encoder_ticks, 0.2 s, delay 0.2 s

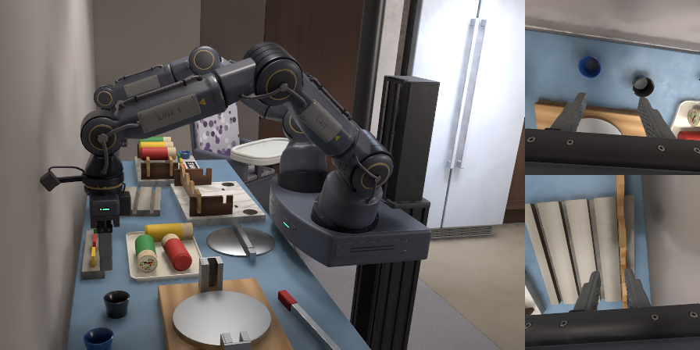R joints 19 55 4 51 -23 70 -95, 612 -404 121, -1 1 -100, 100 -9 -1, 32. L joints 7 50 -3 58 -19 70 0, 614 320 172, 0 0 -100, 5 -100 0, 69. Torso joints 574. Base. Camera 591 1203 590, -27 -92 -29, -96 27 6
2268,2675,2088,2625,1784,2844,965,32,2126,2612,2014,2705,1836,2847,2046,69,574,0,0,2048

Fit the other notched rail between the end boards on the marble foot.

2273,2737,2088,2547,1785,2848,958,32,2126,2611,2014,2705,1836,2847,2046,69,574,0,0,2048
